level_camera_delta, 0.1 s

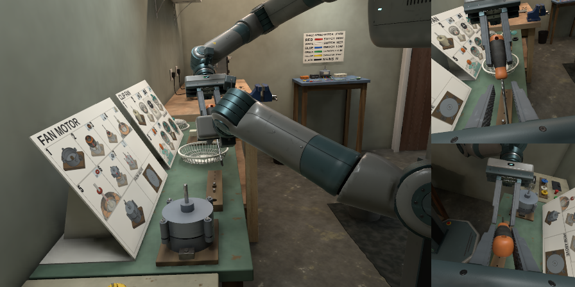R -17 209 869, 12 62 -78, -99 0 -15, 32. L -8 244 812, -14 46 88, 99 0 16, 35. Base. Camera 403, -2 30 95, 100 5 0

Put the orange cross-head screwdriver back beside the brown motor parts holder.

R500500500500500500490 L500500500 B500500500
